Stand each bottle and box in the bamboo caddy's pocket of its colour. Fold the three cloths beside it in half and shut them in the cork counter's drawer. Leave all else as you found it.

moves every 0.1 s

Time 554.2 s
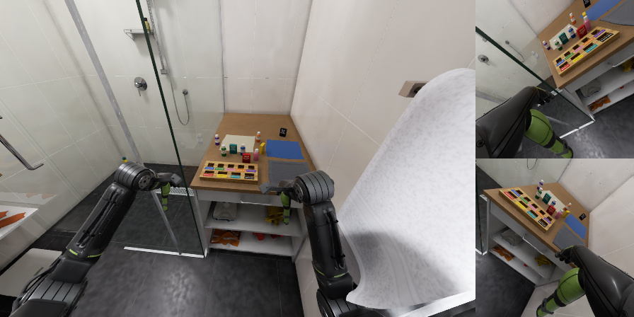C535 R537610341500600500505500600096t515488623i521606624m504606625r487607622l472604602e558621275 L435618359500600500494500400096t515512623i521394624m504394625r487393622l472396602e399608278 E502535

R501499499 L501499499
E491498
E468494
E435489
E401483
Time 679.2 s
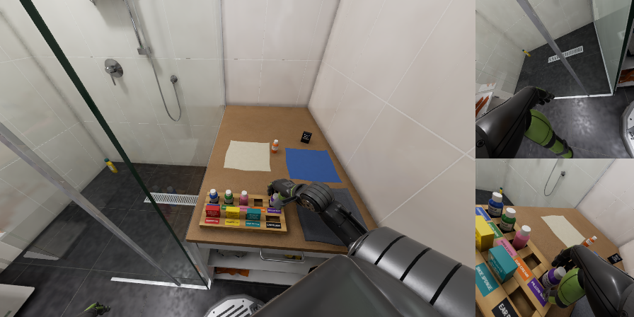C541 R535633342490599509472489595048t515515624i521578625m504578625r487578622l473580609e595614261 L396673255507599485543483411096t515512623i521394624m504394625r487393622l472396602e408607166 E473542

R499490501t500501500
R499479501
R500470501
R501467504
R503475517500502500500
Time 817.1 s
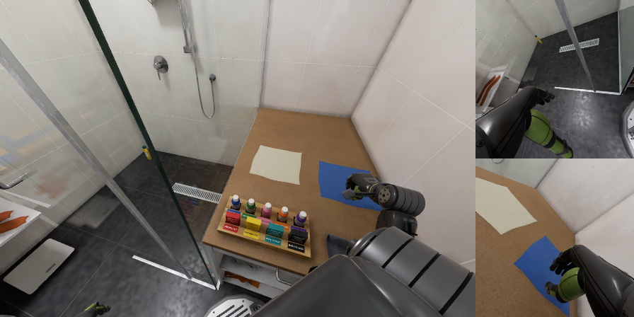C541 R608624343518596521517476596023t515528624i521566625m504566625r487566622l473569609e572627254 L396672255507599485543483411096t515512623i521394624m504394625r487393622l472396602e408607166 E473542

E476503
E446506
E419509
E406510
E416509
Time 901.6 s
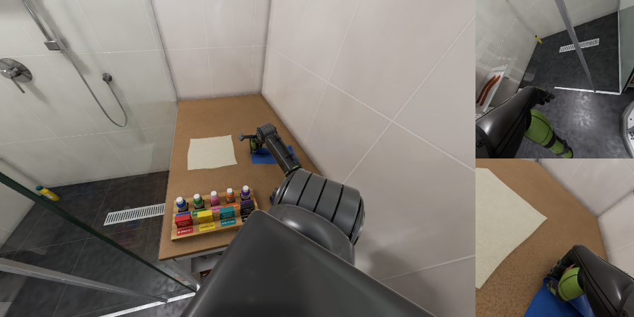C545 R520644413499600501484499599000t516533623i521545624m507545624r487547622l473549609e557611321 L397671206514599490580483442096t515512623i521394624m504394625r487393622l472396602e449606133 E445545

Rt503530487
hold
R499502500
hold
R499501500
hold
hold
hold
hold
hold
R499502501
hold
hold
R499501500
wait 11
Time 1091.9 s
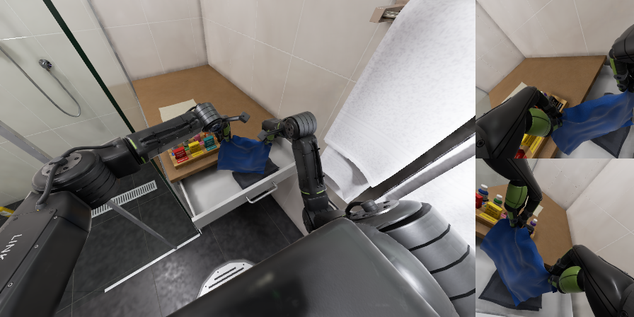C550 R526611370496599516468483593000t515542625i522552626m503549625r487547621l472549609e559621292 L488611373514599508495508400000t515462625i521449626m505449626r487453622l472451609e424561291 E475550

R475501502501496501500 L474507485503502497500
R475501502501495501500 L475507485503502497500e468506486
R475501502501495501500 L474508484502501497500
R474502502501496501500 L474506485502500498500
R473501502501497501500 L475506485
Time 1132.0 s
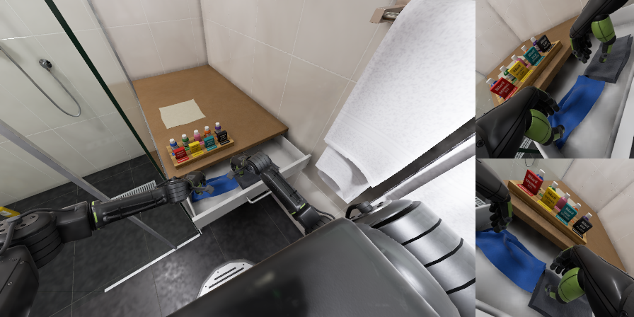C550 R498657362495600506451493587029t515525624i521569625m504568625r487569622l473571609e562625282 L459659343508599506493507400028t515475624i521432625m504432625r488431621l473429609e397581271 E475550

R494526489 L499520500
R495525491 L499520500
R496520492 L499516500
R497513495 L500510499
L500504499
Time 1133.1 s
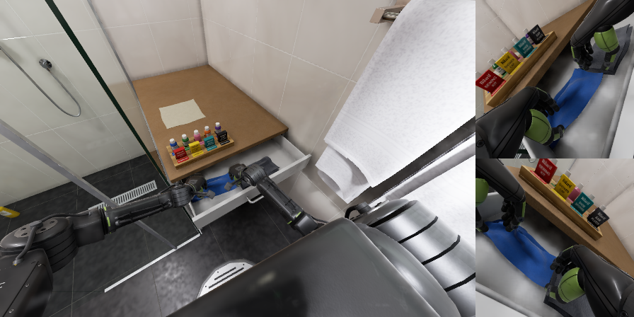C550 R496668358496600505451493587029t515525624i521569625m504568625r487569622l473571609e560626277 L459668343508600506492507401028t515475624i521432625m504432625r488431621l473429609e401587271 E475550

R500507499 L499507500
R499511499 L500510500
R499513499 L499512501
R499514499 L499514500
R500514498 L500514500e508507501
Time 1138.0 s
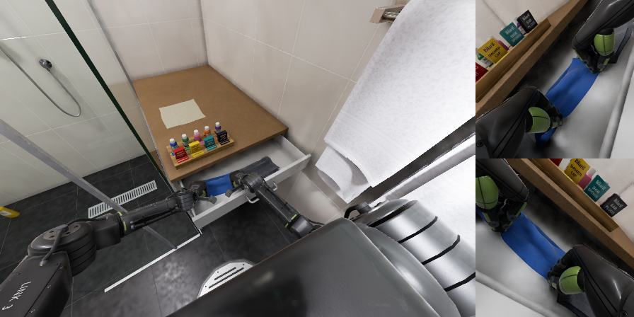C550 R495681359495600505451493587000t515542624i521550626m504546625r487547622l473549609e558627276 L459680345507600507492507401000t516460626i522451625m504451627r488453622l473451609e407594270 E475550

R500500499t505532483 Lt502470488i498515494m501510495
L499500498t504461481i497520490m502512493
R500500499m501492495
L499500499
hold
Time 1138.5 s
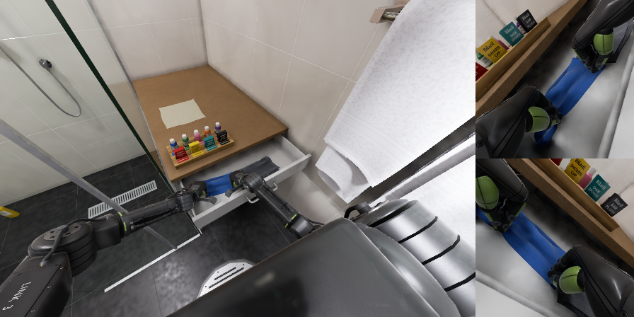C550 R495681359495600505451493587000t514546623i520551626m503545624r487547622l473549609e558627276 L459680345507600507492507401000t513455625i521451625m502451626r488453622l473451609e407594270 E475550

Rm502493496
L500500499
Ri498479490
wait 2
Ri497480491 L500500499
hold
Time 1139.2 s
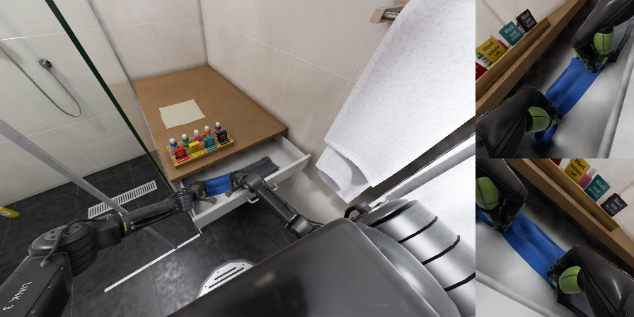C550 R495681359495600505451493587000t515546623i522552626m505545624r487547622l473549609e558627276 L459681345507600507492507401000t513455625i521451625m502451626r488453622l473451609e407594270 E475550

hold
L500500500
hold
L500500499
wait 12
L500501499
hold
L500500499
Ri498479490
hold
hold
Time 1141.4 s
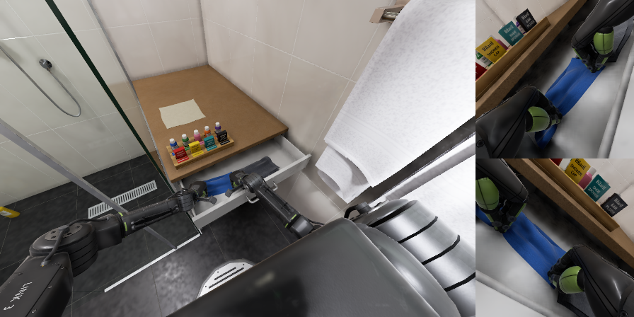C550 R495681359495600505451493587000t515546623i521552626m505545624r487547622l473549609e558627276 L459681345507600507492507401000t513455625i521451625m502451626r488453622l473451609e407594270 E475550

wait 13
R500497500 L500497499
R499493500 L500493499
R498489501500499500500 L499489500
R499486501 L500486500
R499485501 L500486500
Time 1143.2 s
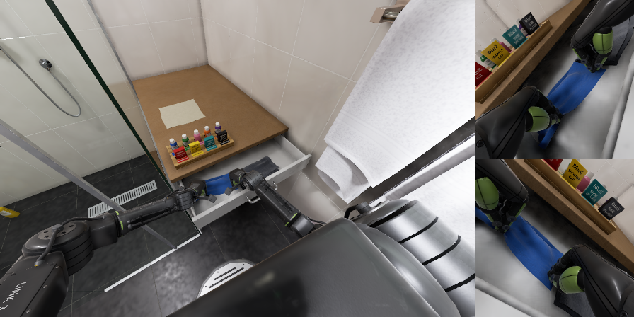C550 R495678359495600505450493586000t515546623i521552626m505545624r487547622l473549609e558627277 L459677344507600507493507401000t513454624i521450626m502451626r488453622l473451609e405592270 E475550

R499484501 L500485500
R499484502t501507497i500493497m499502499r500504500l500503500 L499485500
R498485502500500499500t500503498i500495498m499503500 L499486500
R498489501t500501499i500496499m499503501r500503500l500503500 L500489500499500499500
R499492500t500499499i499497499m499503501 L500492500
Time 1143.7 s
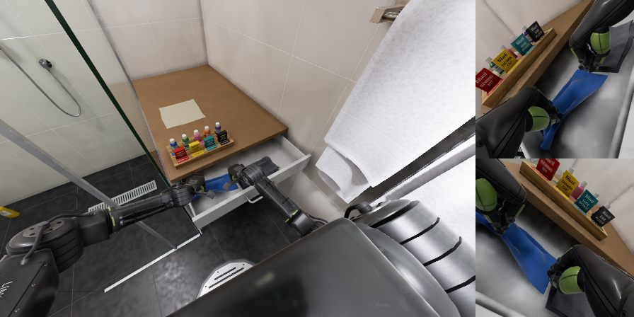C550 R494671360496600505450494586000t515545623i522553626m504548624r487551622l473552609e558626279 L459671345507600507493507401000t513453624i521450626m502451627r488453622l473451609e403588271 E475550

R500495499t499499500 L500495499500500500500
hold
hold
Ri501501500
Rt501503499m500499500
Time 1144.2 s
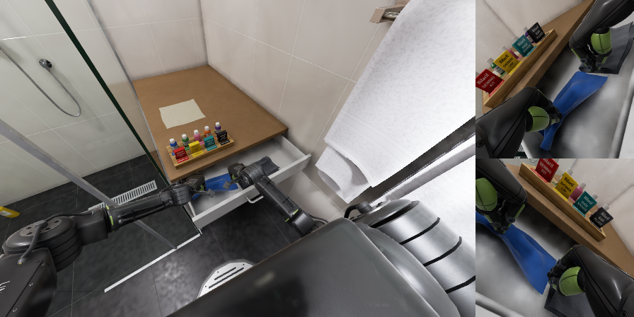C550 R494669360496600505450494586000t513541623i521549625m503550625r487551622l473553609e558626279 L459669345508600506493507400000t513452624i521450626m502451627r488453622l473451609e402588271 E475550

hold
Rm501499500
Ri501503501
R499500499t501500499i501507502m500502500r500502500l499502500
R499501498499501500500t500490500i501512502m500506499r500511501l498509501
R499502497t500481500i501518501m499517500r500515500l499518500
R499503496499502499500t500481501i500519501m500519501r500518500l500515500
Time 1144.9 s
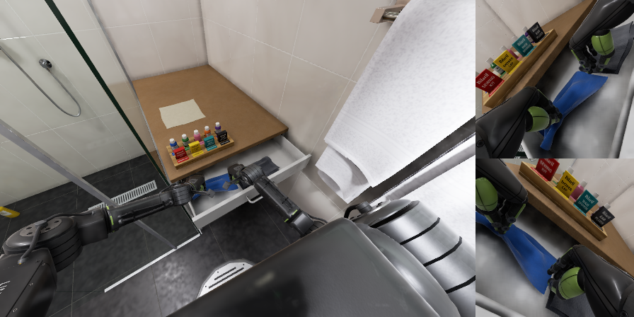C550 R494670360496600504451495587011t514532623i523559628m503557625r487561622l471562610e558626279 L459669345508600506493506400000t513452624i521450626m502451627r488453622l473451609e402588271 E475550

R499504495498502499500i499514499m500515501r500511499
R498504494498502499500i499507499m501507500r500506499l501506499
R498504495t501499500i499502498r500502500
R499503497499501499500
Rl500501500
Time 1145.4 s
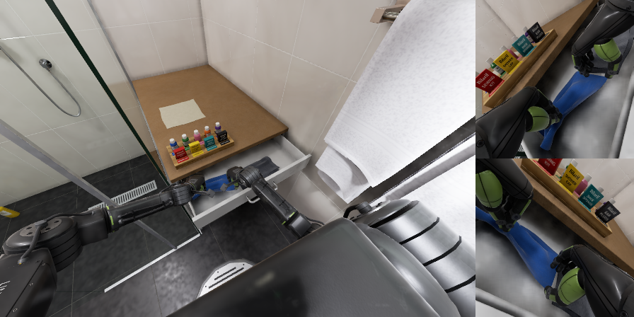C550 R493673357498600501453498589037t515521624i522572626m504572625r487572622l473574609e556627277 L459669345508600506493506400000t513452624i521450626m502451627r488453622l473451609e402588271 E475550

R500499499t500501501i499499500
hold
hold
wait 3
R500501499
R500504499
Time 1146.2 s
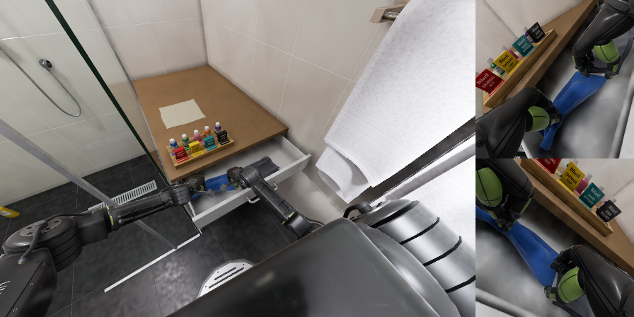C550 R493674357498600501454498589035t515522625i521572626m504572625r487572622l473575609e555627277 L459669345508600506493506400000t513452624i521450626m502451627r488453622l473451609e402588271 E475550

R500507498
R500509498
R500510498
R500509498
R500507498
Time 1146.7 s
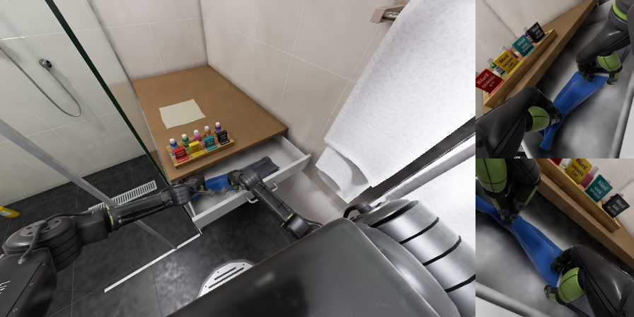C550 R493679357498600500454499589035t515522625i521572626m504572625r487572622l473575609e555627277 L459669345508600506493506400000t513452624i521450626m502451627r488453622l473451609e402588271 E475550

R500505499
hold
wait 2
R500499499
R500500499
R500501499
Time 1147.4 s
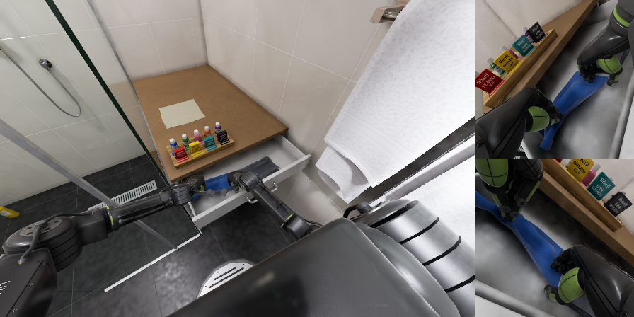C550 R493681357498600501454498589035t515522625i521572626m504572625r487572622l473575609e555627276 L459669345508600506493506400000t513452624i521450626m502451627r488453622l473451609e402588271 E475550

R500502499
hold
R500502499
hold
Ri500501500
R500502499
Rt501500500
Rm500502501
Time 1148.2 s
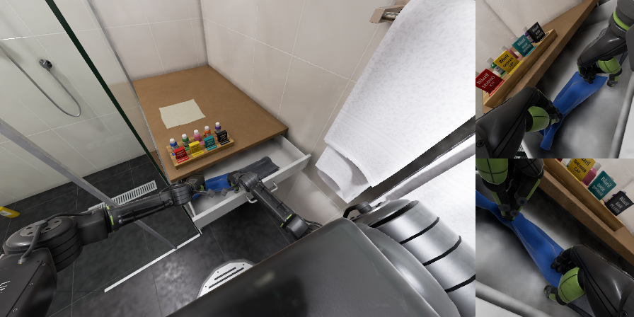C550 R493681357498600501454498589036t515521625i521572626m504571625r487572622l473575609e554627277 L459669345508600506493506400000t513452624i521450626m502451627r488453622l473451609e402588271 E475550

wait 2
Ri501500500
hold
Rt501501500
Rt501501499
Rt501506500i500495500m500496501r500494500l500495500
Rt500505500m500496500
Rt500504500i499494500m500495500r500494500l500495500
Rt500504500i499494500m500495500r500494500l500495500
Rt500504500i500494500m500496500r500494500l500495500
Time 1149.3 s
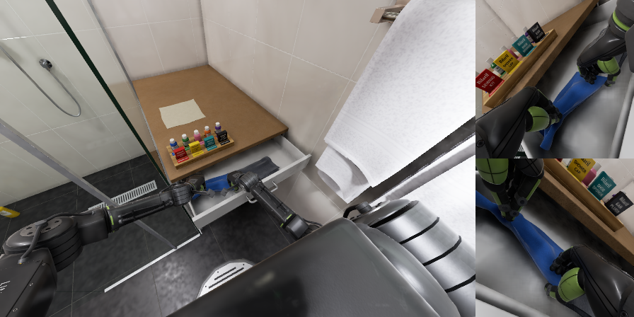C550 R493681357497600501454498589025t515526624i521565626m504565625r487565622l472568609e554627277 L459669345508600506493507400000t513452624i521450626m502451627r488453622l473451609e402588271 E475550

Rt500505500i500494500m500496500r500494500l500495500
Rt500505500i500493500m500496501r500494500l500495500
Rt500505499i500493499m500496500r500494500l500495500
Rt500505500i500492499m500495500r500494500l500495500
Rt499505500i500493499m500495500r500494499l500495500
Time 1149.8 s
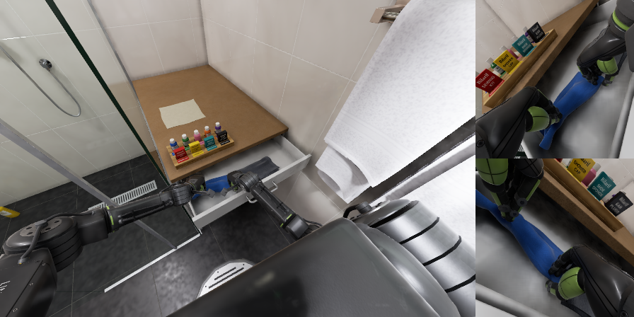C550 R493681357497600501454498589011t516532624i521556626m504560625r487555622l472560609e554627277 L459669345508600506493506400000t513452624i521450626m502451627r488453622l473451609e402588271 E475550

Rt499505500i500494500m500495500r500494499l500495500
Rt499506500i500495500m500495500r500494500l500495500
Rt499506500i500494499m500495500l500495500
Rt499506499m500495500l500495500
Rt499508499m500495500l500495500
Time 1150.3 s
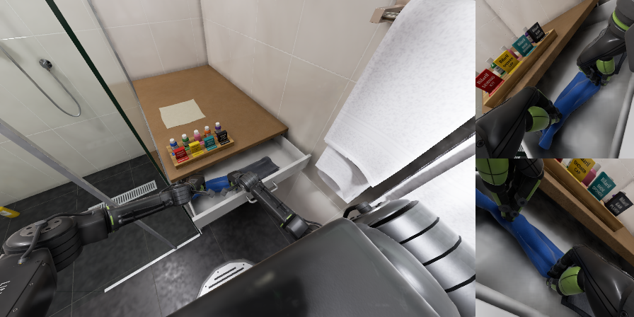C550 R493681357497600501454498589000t516537625i522551626m504553625r487547622l472552609e554627277 L459669345508600506493507400000t513452624i521450626m502451627r488453622l473451609e402588271 E475550

Rt499503499i499498499m500495500
Rt500507498i499496499m500499499
R502502498t501520493i499489496m500496498
Rt503532486i498483493m501493496
Rt504537481i497479490m501491495
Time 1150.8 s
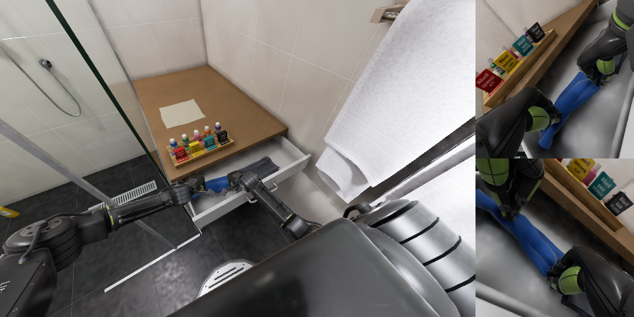C550 R493681357497600501454498589000t516539625i523551626m504550625r487547622l472549609e554627277 L459669345508600506493506400000t513452624i521450626m501451627r488453622l473451609e402588271 E475550

Rm501491495
R501502499
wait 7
R501501499
hold
Rt504535482
R501502499
hold
hold
hold
R501498500
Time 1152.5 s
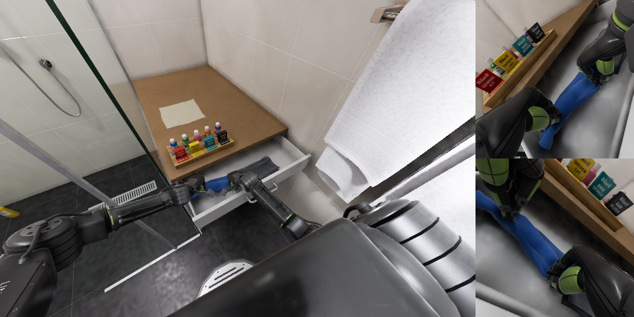C550 R493681357497600501454498589000t516540625i522551626m505550625r487547622l472549609e554627277 L459669345508600506493507400000t513452624i521450626m501451627r488453622l473451609e402588271 E475550

R502496500
R502493501
R502490501
R502488503
R502488504501499500500
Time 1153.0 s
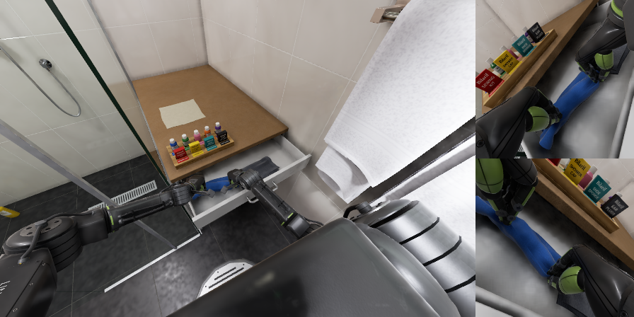C550 R493677358498600501454498589000t516540625i522551626m505550625r487547622l472549609e555627277 L459669345508600506493507400000t513452624i521450626m501451627r488453622l473451609e402588271 E475550

R502488503
R501488502501498501500
R501488503502498501500
R501489504
R501491503501499501500
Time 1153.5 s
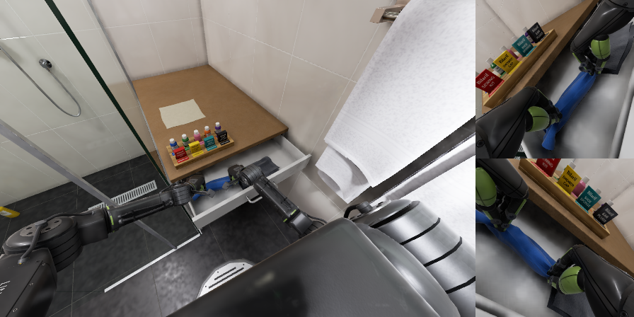C550 R494671360497600503451496587000t516540625i522551626m505550625r487547622l472549609e557626279 L459669345508600506493507400000t513452624i521450626m501451627r488453622l473451609e402588271 E475550

R501493502
hold
R501498500
hold
L499499499
hold
R501495499 L500495499500501499500
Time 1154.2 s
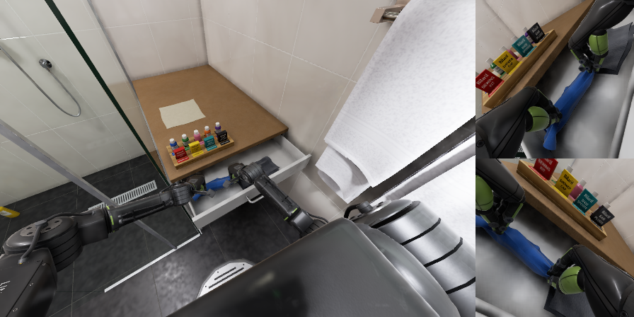C550 R494670361496600503451495587000t516540625i522551626m505550625r487547622l472549609e558626280 L459669345508600506493507400000t513452624i521450626m501451627r488453622l473451609e402588271 E475550

R501489499500499500500 L501490498
R501484499500499501500 L501485497500502498500
R501481499 L503482496499503497500
R502480497499500501500 L504481496499504497500
R503480496499500501500 L504481495499504497500
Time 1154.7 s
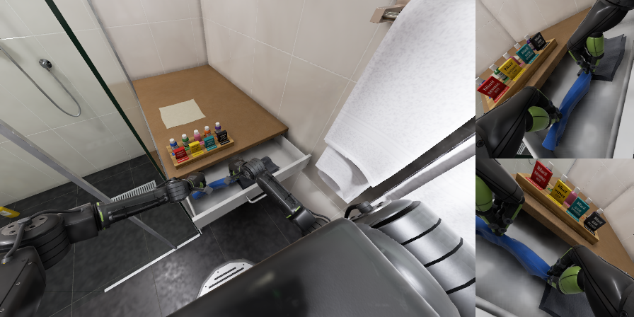C550 R495663361495600503450495587000t516540625i522551626m505550625r487547622l472549609e559625281 L460663344511599505489506401000t513452624i521450626m501450627r488453622l473451609e399583271 E475550

R503481495 L505481494
R503482494500500501500 L506482493500501499500e494488501
R504482492 L506482492500501499500
R505482491 L506483491
R506482491 L507482490
